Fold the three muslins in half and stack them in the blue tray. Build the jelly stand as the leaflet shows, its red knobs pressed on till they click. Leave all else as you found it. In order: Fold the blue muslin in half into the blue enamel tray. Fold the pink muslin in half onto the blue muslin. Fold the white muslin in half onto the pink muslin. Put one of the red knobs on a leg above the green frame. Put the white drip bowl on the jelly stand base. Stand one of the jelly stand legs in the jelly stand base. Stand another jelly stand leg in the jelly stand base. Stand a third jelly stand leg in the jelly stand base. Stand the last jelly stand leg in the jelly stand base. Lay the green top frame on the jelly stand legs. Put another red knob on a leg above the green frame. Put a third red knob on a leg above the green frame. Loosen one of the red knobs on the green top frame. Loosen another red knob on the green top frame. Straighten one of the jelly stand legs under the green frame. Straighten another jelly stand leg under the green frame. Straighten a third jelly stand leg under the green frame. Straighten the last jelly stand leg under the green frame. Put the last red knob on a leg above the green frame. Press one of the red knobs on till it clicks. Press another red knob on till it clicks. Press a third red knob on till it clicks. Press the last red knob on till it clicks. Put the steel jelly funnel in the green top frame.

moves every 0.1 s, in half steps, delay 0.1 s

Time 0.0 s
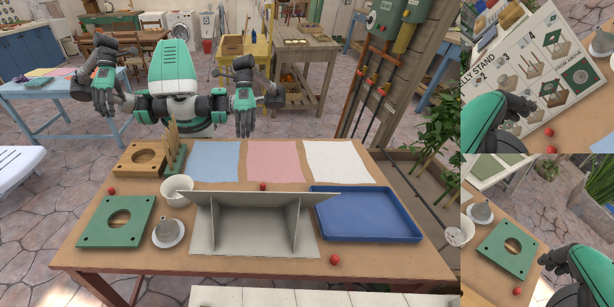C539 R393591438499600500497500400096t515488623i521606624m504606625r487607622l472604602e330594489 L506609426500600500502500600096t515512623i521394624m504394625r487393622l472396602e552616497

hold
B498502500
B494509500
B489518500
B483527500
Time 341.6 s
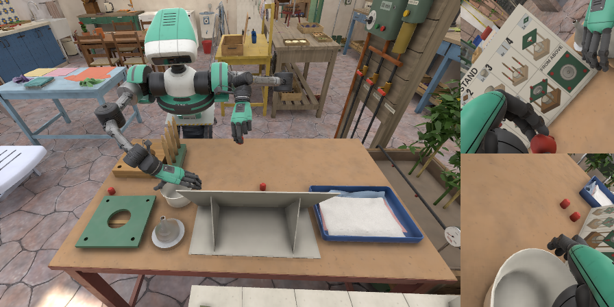C539 R447658395499600500599501516096t515464606i521630608m504630608r488631605l469625584e372611453 L506624426511599487522510597017t516471624i524439625m506438626r490457556l478458551e563604515

R497466499
R494454500500502496500t500499500
R490452502498506490500
R484456502499512485500t499499499
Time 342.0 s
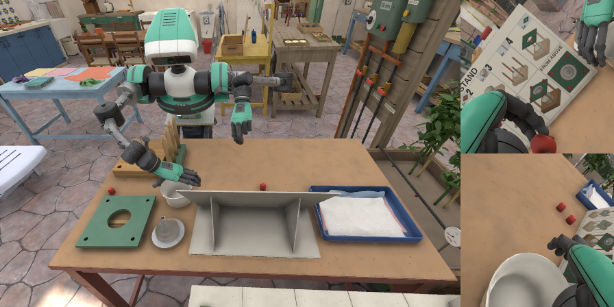C539 R446652395501600500599499515096t516464607i521630608m504630608r488631605l469625583e369609453 L507624426511599487522510597017t516471624i524439625m506438626r490457556l478458551e563604515

R478464504500514483500
R474470506502514482500
R474480506500512483500
R479488506499510487500e457504512
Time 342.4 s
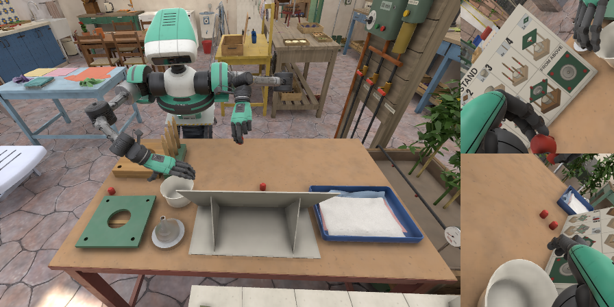C539 R442644396513599499599487506096t515464606i521630608m504630608r488631605l469625583e358610455 L506624426511599487522510597017t516471624i524439625m506438626r490457556l478458551e563604515

R485496506501506491500e471500509
R493496503e487498505
hold
hold
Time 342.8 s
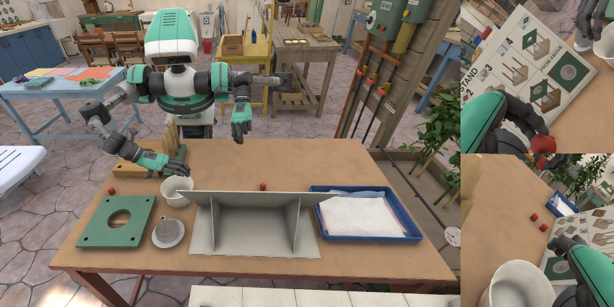C539 R440643397518598498598482502096t515464606i521630608m504630608r488631605l469625583e354610457 L506623426511599487522510597017t516471624i524439625m506438626r490457556l478458551e563604515

hold
Rt500500501i500499501
Rt500505505i500494506m500497503r500499501
Rt501513511i500486512m500490509r500493506l500497504
Rt501519513i500484512m500486512r500485512l501493508
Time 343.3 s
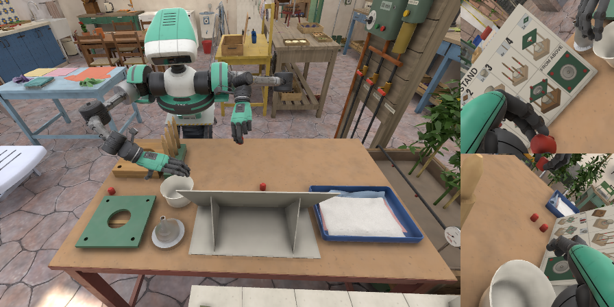C539 R440643396518598499598482502096t515469612i521624614m504626612r488628607l469624584e354610457 L506624426511599487522510597017t516471624i524439625m506438626r490457556l478458551e563604515

Rt503518511i500483510m500485511r500483513l502485515
Ri500488506m500485508l502484514
Rt501506503m500490505r500490506
Rt498502501l501494504
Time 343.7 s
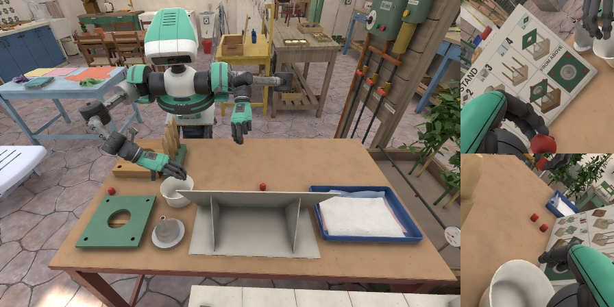C539 R440643396518598499598482502096t518487623i521607624m504608624r488611620l471607600e354610457 L506624426511599487522510597017t516471624i524439625m506438626r490457556l478458551e563604515

Rl501497502
R498500501t498506501i500495501m500493500r500493500l500495503
R494500500499502498500t499511501i500489501m500488500r500488500l500491505
R490500502500504496500t500514501i500488501m500488500r500489500l500492504
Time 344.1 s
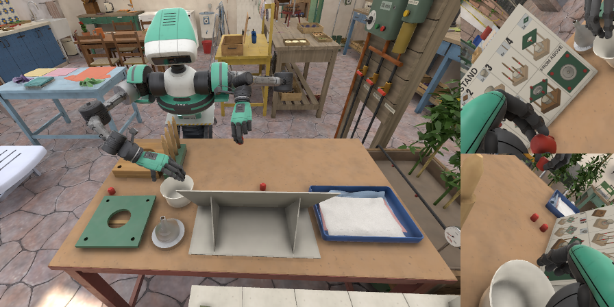C539 R439643397518598499598482502096t515491624i521602625m504602625r488603622l472603603e354610457 L506624426511599487522510597017t516471624i524439625m506438626r490457556l478458551e563604515

R486500503500506494500t500513500i500488500m500488500r500488500l501493503
R482500503499508492500t500512500i500488500m500488500r500489500l501492503
R480502503500508489500t500513500i500489500m500488500r500489500l500492503
R480502503500510489500t500513500i500488500m500488500r500488500l500488502
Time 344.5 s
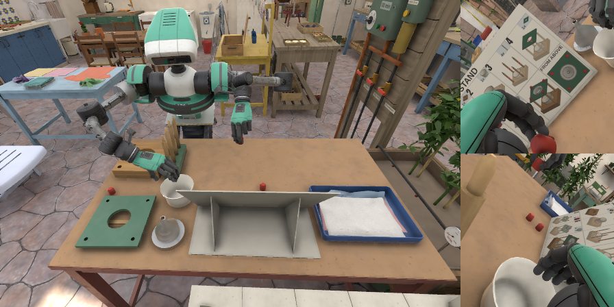C539 R436644397524597497597476497059t515510624i521584626m504584625r488586622l473590609e348612459 L506624426511599487522510597017t516471624i524439625m506438626r490457556l478458551e563604515

R482504505500510489500t500511500i500488500m500488500r500488500l500486501
R486504503500510489500t500509500i500489500m500489500r500488500
R488506502500508489500t500501500i500498500m500499500r500493500l500492499
R490504502500508489500t500508498i500495499m500498499r500495500l500494500
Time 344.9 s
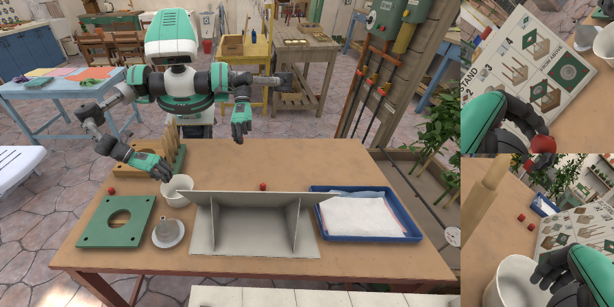C539 R433644397531595495595469491036t515521624i521571626m504572625r488572622l473576609e342615463 L506624426511599487522510597017t516471624i524439625m506438626r490457556l478458551e563604515

R491506504500510489500t500502500i500498500m500497500r500498500l500499500
R493506503500510489500t500499500i500499500m500499500l500498500
R494510502500510489500t500506499i500496499m500498499l500499500
R498512501501508491500t500501500i500499500m500499500
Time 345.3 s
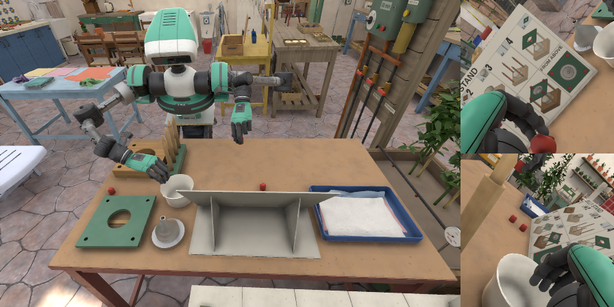C539 R432645398537593493592463485032t515523624i521570625m504571625r488570622l473573609e339617465 L506624426511599487522510597017t516471624i524439625m506438626r490457556l478458551e563604515

R501522502500504494500t500504500i500497500
R503530501t501510498i500494499m500496500
R503540501t500498500i500502500m500499500
R504540500t500495501m500501500
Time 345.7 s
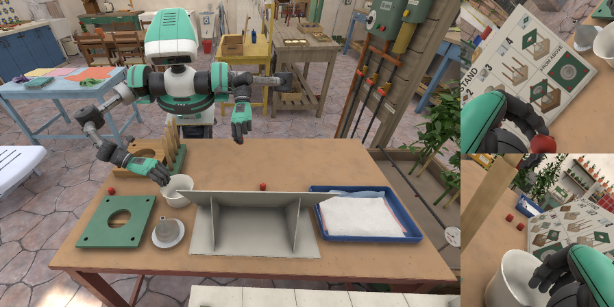C539 R432651398540591492590459483020t516531623i521565625m504568625r488570622l473572609e338622467 L506624426511599487522510597017t516471624i524439625m506438626r490457556l478458551e563604515

R503536501e503510501
R501528502
R498520501
R501514502
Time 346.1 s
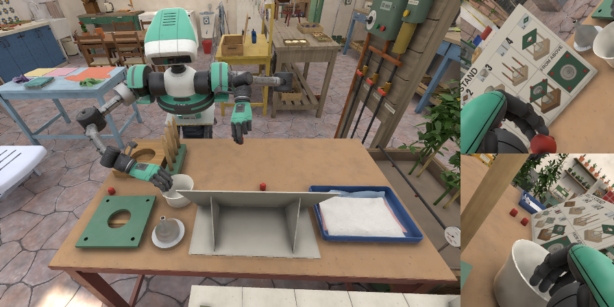C539 R433658398540591492590459483030t515524624i521569625m504570625r488570622l473572609e338624468 L506624426511599487522510597017t516471624i524439625m506438626r490457556l478458551e563604515

R500504500
hold
Lt501481494i498510496m500511495
hold
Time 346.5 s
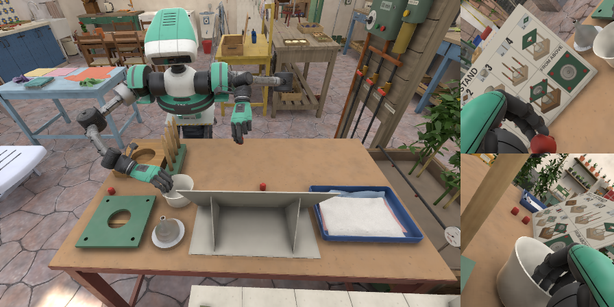C539 R433658398540591492590459483030t515524624i521569625m504570625r488570622l473572609e338624468 L506624426511599487522510597017t516471624i524440625m506438625r490457556l478458551e563604515

Rt500503500i500498500m500498500r500497500l500497500
Rt500505500i500496500m500496500r500495500l500495500
Ri500496500m500496500r500495500l500495500
Rt500504500i500496500m500495500r500494500l500500499
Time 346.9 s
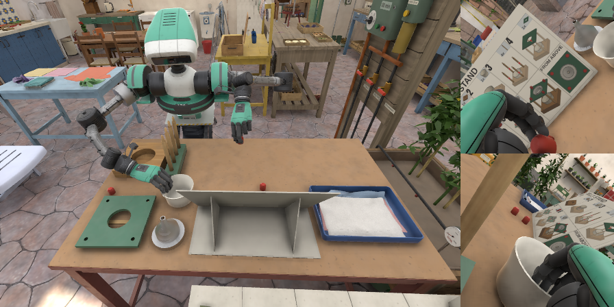C539 R433658398540591492590459483023t515528624i521566625m504566625r488565622l473568610e338624468 L506624426511599487522510597017t516471624i524440625m506439625r490457556l478458551e563604515

Rt500504500i500496500m500495500r500495500l500501500
Ri500496500m500495500r500494500l500501500
Rt499504500i500496500m500495500r500494500
Rt499504500i500496500m500495500r500494500
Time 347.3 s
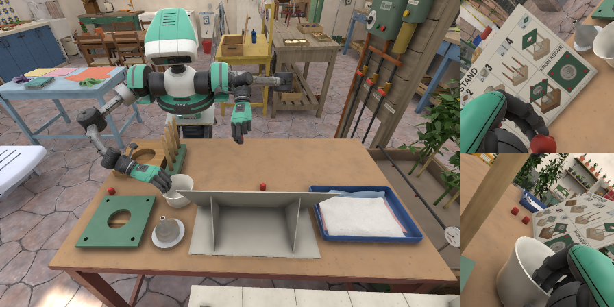C539 R433658398540591492590459483013t515532624i521561625m504560625r488559622l473570609e338624468 L506624426511599487522510597017t516471624i524440625m506439625r490457556l478458551e563604515

Rt500504500i500496500m500495500r500499500
Rt500504500i500495500m500495500r500500499
Rt500504500i500495500m500495500
Rt500504500i500495500m500495500
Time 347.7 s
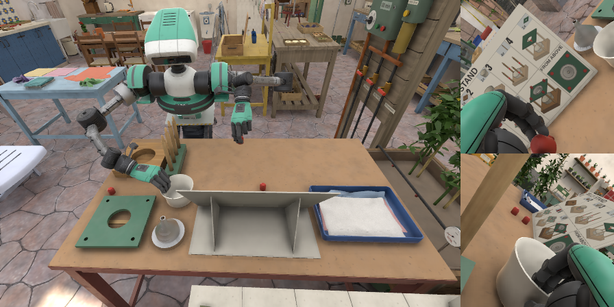C539 R433658398540591492590459483003t515537625i521556625m504554625r488558622l473569609e338624468 L506624426511599487522510597017t516471624i524440625m506439625r490457556l478458551e563604515

Rt500499500i500495500
Rt501508497i499496498m500498498
Rt503523490i499489495m500495497r500497499l500499500
Rt505537480i498483490m501491494r500495498l500498500
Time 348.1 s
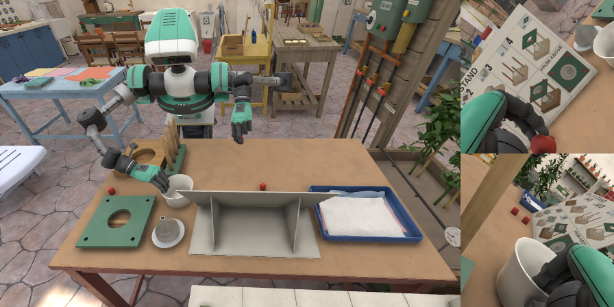C539 R433658398540591492590459483000t515539624i521553625m504552625r488558621l473569609e338624468 L506624426511599487522510597017t516471624i524440625m506439625r490457556l478458551e563604515

Rt505538478i499481490m501490494
Ri497480490m501489494r501495498l500497500
hold
Rt504535480i499479489l500497500
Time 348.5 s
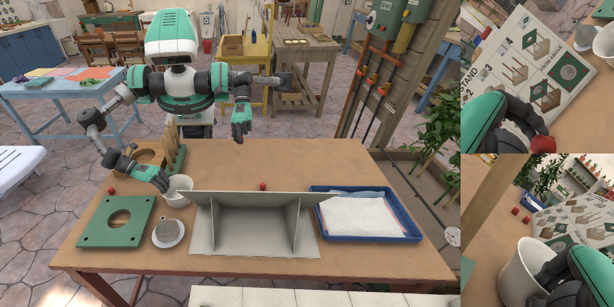C539 R433658398540591492590459483000t516541623i520554625m506552625r488557621l473567609e338624468 L506624426511599487522510597017t516471624i524440625m506439625r490457556l478458551e563604515

Rl500497499
hold
R500496500
R500492500
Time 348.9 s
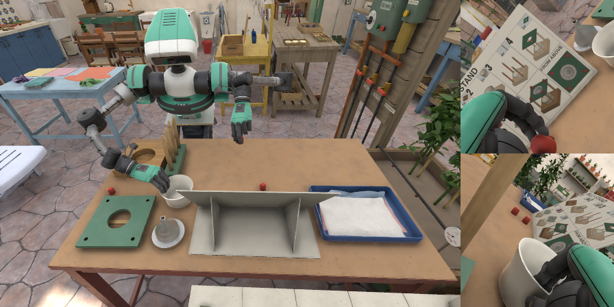C539 R433658398540591492590459483000t516541623i521554625m506552625r488556621l473564609e338624468 L506624426511599487522510597017t516471624i524440625m506439625r490457556l478458551e563604515

R500484500
R500476500
R500474500
R500478500
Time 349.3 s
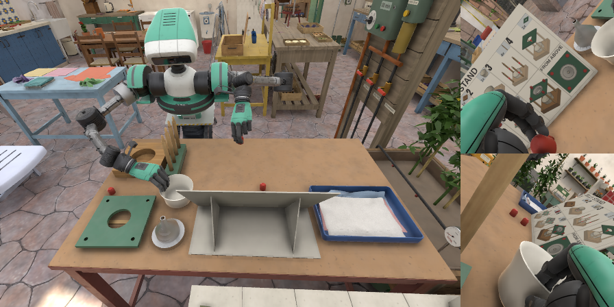C539 R433655398540591492590459483000t517542623i521555625m506552625r488555621l473564608e338623467 L506624426511599487522510597017t516471624i524440625m506439625r490457556l478458551e563604515

R501484502i499476488l501500500
Rt502533481l500499500
R499494503
R498496501
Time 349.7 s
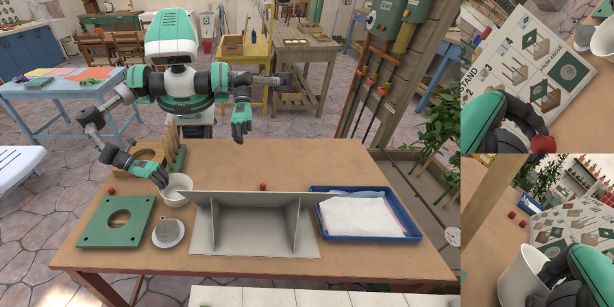C539 R433653398540591492590460483000t517542623i520555625m506552625r488555620l473563608e338622467 L506624426511599487522510597017t516471624i524440625m506439625r490457556l478458551e563604515

hold
R500496500
R501486502499500498500
R498474501499500496500
R493460503496500495500
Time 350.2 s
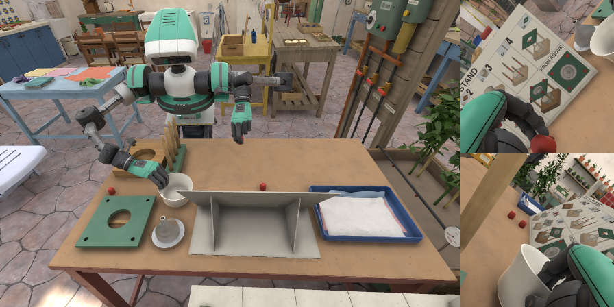C539 R433651398540591492590459483000t517542623i520555625m506552625r488555620l473563608e337621467 L506624426511599487522510597017t516471624i524440625m506439625r490457556l478458551e563604515

R486456503495500493500e484484508
R472458504495500493500 Lt502480494i498508498
R457466506496500495500
R438476507498500494500
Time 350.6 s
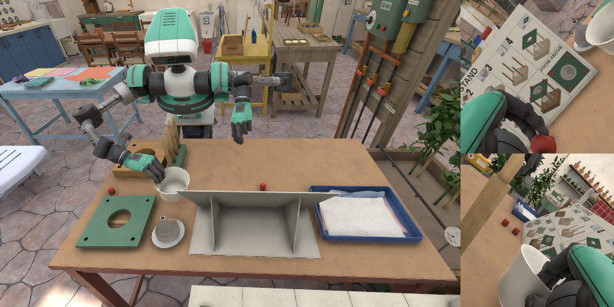C539 R429643398543589490588455484000t517542623i520555625m506552625r488555620l473563608e333619470 L506624426511599487522510597017t516471624i524440625m506439625r490457556l478458551e563604515

R428482508498500494500t501533481m499488493
R423488510498500494500
R426492514
R427496517499502496500i499477488m496487492e461496543
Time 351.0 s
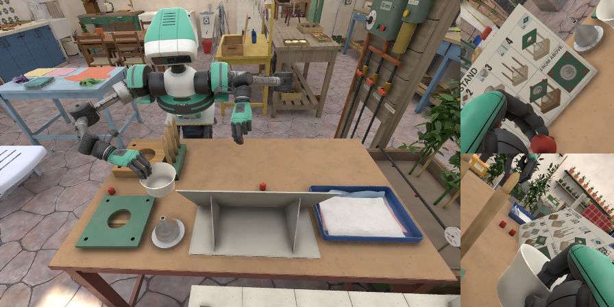C539 R414640400546588488587452485000t517542623i520554625m509552625r488555620l473563609e326620478 L506624426511599487522510597017t516471624i524440626m506439625r490457556l478458551e563604515

R427498522497502497500e460492546
R426500524499502496500
R427498528499502496500
R432498530
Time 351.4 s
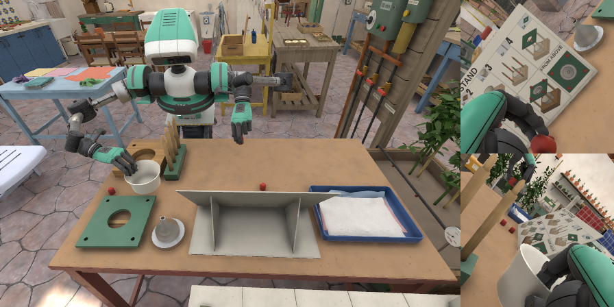C539 R400640404547587486585451484000t517542623i521554625m508552625r488555620l473563609e318619488 L506624426511599487522510597017t516471624i524440626m506439625r490457556l478458551e563604515

R441498536499502498500
R452498538499502496500m497486492r500498500l501499500
R461498543
R466498552499502498500t500533482m498487493l500499500
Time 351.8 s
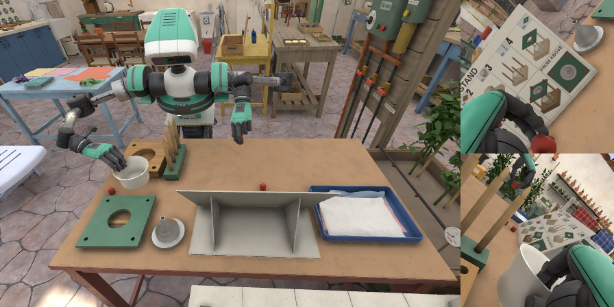C539 R389640410548586484585449483000t517542623i521555625m507551625r488555621l473563609e313617496 L506624426511599487522510597017t516471624i524440626m506439625r490457556l478458551e563604515

R470498561499502498500m500490495r500497499l499500500
R473496568499502498500
R477498573499502498500
R484498575499502498500
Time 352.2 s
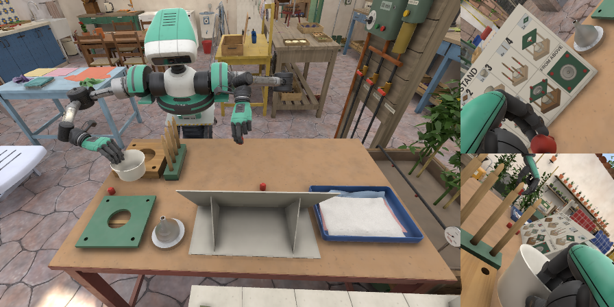C539 R383641422549586483584449482000t516542623i520555625m504551625r488555621l473563609e308613509 L506624426511599487522510597017t516471624i524440626m506439625r490457556l478458551e563604515

R492498574499502498500m501491495r500496499l500499500
R496498572
R499500569
R499502569e504464565
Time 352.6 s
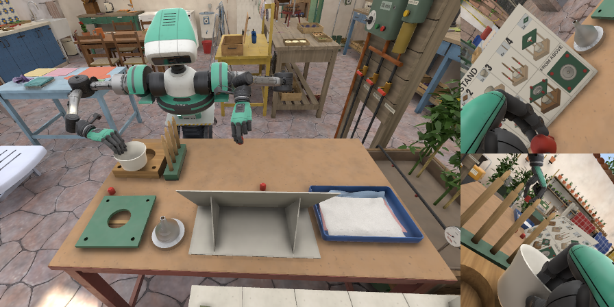C539 R381641438549585481583448481000t516542623i520555625m503551625r487554621l473563609e306600527 L506624426511599487522510597017t516471624i524440626m506439625r490457556l478458551e563604515

R501502568
R501502564t500532482i499476487m502492495r501495498
R503504557e510484550
R501504542e508496542
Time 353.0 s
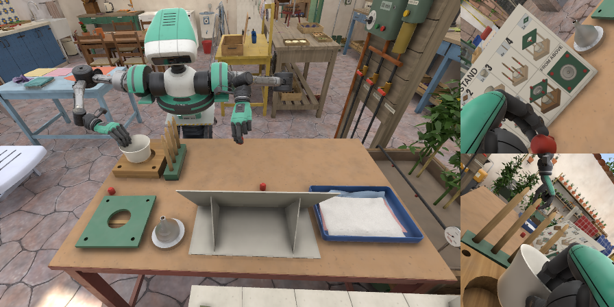C539 R381642452549585481583448480000t516542623i520555625m504551625r487554621l473563609e308595539 L506624426511599487522510597017t516471624i524440626m506439625r490457556l478458551e563604515

R501502530m500490494r501496498l501499500e506502528
R499500515e503502518
Re501500504
Rm501492495
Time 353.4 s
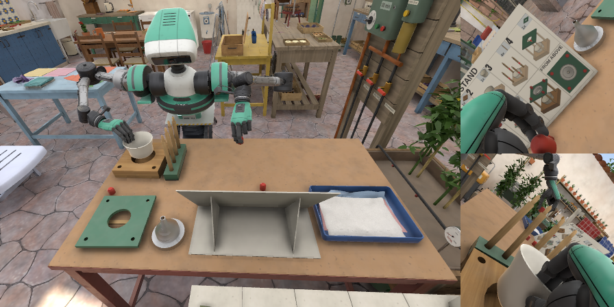C539 R381643457549586482583448481000t516542623i521555625m503551625r488554621l474562609e309595543 L506624426511599487522510597017t516471624i524440626m506439625r490457556l478458551e563604515

R500498500
R498498501499500498500 Lt500480494i499509497m499510496
hold
R500498500
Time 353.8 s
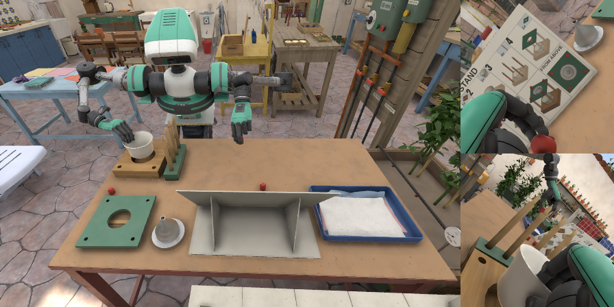C539 R381643457549585482583448481000t516542623i521555625m503551625r488554621l474562609e309595543 L506624426511599487522510597017t515471624i524440625m506439625r490457556l478458551e563604515

R500502500
R500510500
R500518500t499532482l499499500e497512499
R500522500e497516497
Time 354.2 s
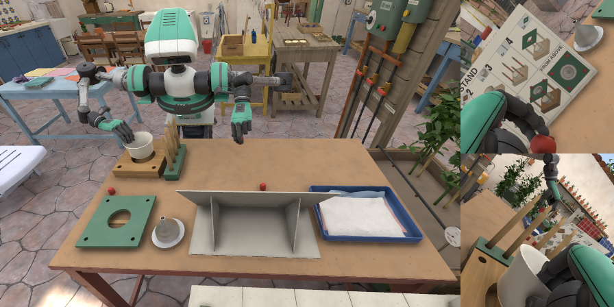C539 R381644457549585482583448481000t516542623i521555625m503551625r488554621l474562609e309596543 L506624426511599487522510597017t515471624i524440625m506439625r490457556l478458551e563604515

R500520500e498514494
R501518502
R501518502
R501516502
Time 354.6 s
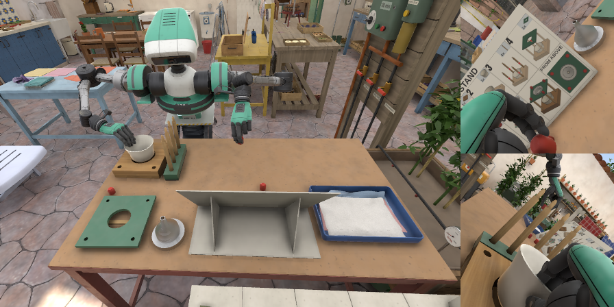C539 R381649457549585482583448481000t516542623i521555625m503551625r488554621l473562609e308598542 L506624426511599487522510597017t515471624i524440625m506439625r490457556l478458551e563604515

R500516500
R500516500t498531483l500498500
R498518501
R498518501 Lt502480494
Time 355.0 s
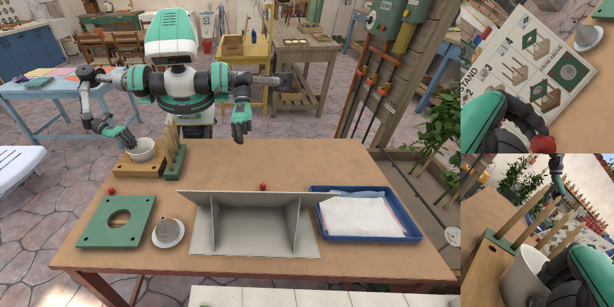C539 R381652457549585482583448481000t515542623i521555625m503551625r488554621l473561609e308598541 L506624426511599487522510597017t515471624i524440625m506439625r490457556l478458551e563604515

R501516502
R501514502
R501510502
R500504500
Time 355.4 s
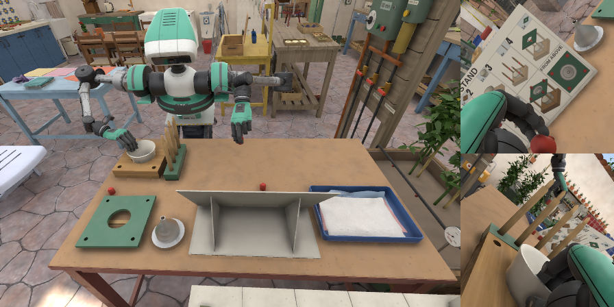C539 R381656457549585482583448481000t515542623i521555625m503551625r488554621l474561609e308599540 L506624426511599487522510597017t515471624i524440625m506439625r490457556l478458551e563604515

hold
hold
Rt498517493i500487495m501496498r500498499
Rt500501500i500499500m500499500r500499500l500499500
Rt500499500i500501500m500501500r500501500l500501500
